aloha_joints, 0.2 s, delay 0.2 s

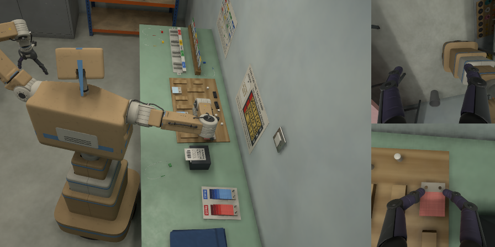R joints 40 90 -57 107 -72 -36 -90, 272 -648 34, 14 -48 -86, -96 -28 0, 37, tips 0 -25 146, 0 28 147. L joints -9 131 19 124 -68 35 -128, 289 413 235, 0 0 -100, 0 -100 0, 126, tips 0 75 146, 0 -74 147. Torso joints 450. Base. Camera -859 -441 1528, 62 -2 -79, 16 -98 15
[-0.152, 2.287, 0.336, 2.165, -1.190, 0.610, -2.232, 1.00, 0.000, 0.075, 0.146, 0.000, -0.074, 0.147, 0.699, 1.573, -0.998, 1.874, -1.255, -0.623, -1.567, 0.29, 0.000, -0.025, 0.146, 0.000, 0.028, 0.147, 0.450, 0.000, 0.000, 0.000]

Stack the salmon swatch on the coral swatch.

[-0.152, 2.287, 0.336, 2.165, -1.190, 0.610, -2.232, 1.00, 0.000, 0.075, 0.146, 0.000, -0.074, 0.147, 0.719, 1.587, -0.974, 1.896, -1.305, -0.606, -1.548, 0.17, 0.000, 0.003, 0.133, 0.000, -0.013, 0.127, 0.450, 0.000, 0.000, 0.000]
